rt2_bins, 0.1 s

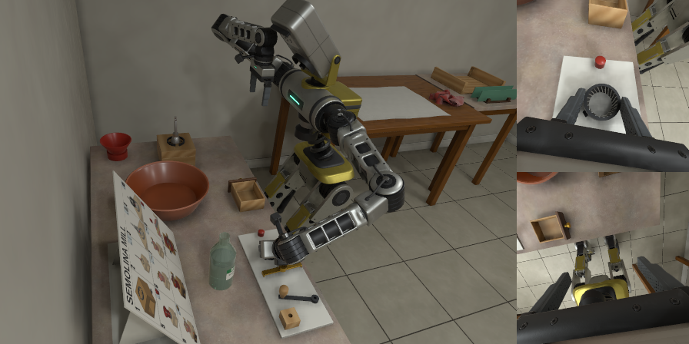R 220 -80 314, 0 0 -100, 0 -100 0, 110. L 329 393 36, -14 -68 -72, -98 20 0, 58. Base. Camera 751 1068 856, -37 -73 -57, -92 37 12

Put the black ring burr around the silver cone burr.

0 128 128 128 128 128 128 0 129 127 134 127 129 132 145 128 128 128
